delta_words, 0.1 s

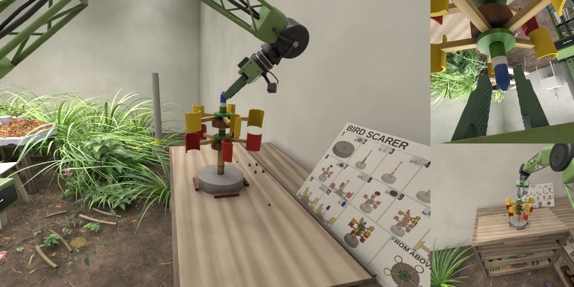R 38 81 719, -67 71 22, -31 0 -95, 31. Base. Camera 413, 1 32 95, 100 -3 0

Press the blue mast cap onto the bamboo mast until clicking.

R right 7 up 38 near 14 B500500500
